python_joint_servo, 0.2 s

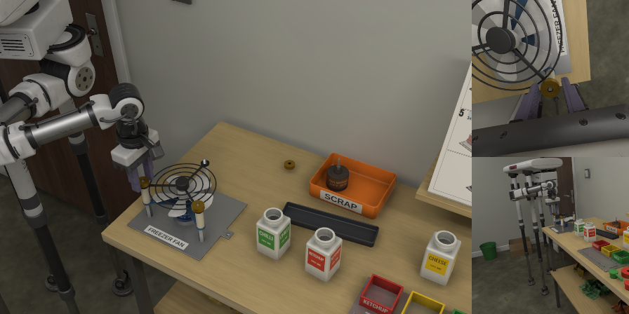R joints 111 91 -76 138 101 -98 -128, 473 -209 121, 0 0 -100, -40 -92 0, 37. Torso joints 642. Base. Camera 883 -1124 998, -15 75 -64, 99 16 -5
arm.servo_j([1.933, 1.586, -1.334, 2.414, 1.762, -1.717, -2.235])
arm.gripper.move(0.037)
torso.move(0.642)
base.move(0.000, 0.000, 0.000)

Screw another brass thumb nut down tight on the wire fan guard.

arm.servo_j([1.928, 1.564, -1.326, 2.415, 1.753, -1.739, -2.518])
arm.gripper.move(0.000)
